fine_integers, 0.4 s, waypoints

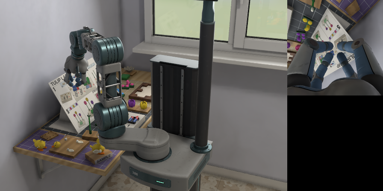R -69 -491 300, -18 -38 -91, -5 -92 39, 20, tips 0 -20 158, 20 0 158, 0 20 158, -20 0 157. Base. Camera 1149 592 967, -78 -45 -42, -49 87 -2
-6929,-49127,29999,27326,-1192,-2374,2040,0,-1962,15755,2012,0,15760,0,1977,15770,-2028,0,15733,0,0,0

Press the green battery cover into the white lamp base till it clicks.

-6964,-49136,29990,27328,-1190,-2354,2076,0,-1957,15757,1996,0,15760,0,1965,15773,-2004,0,15724,-7850,15,-40
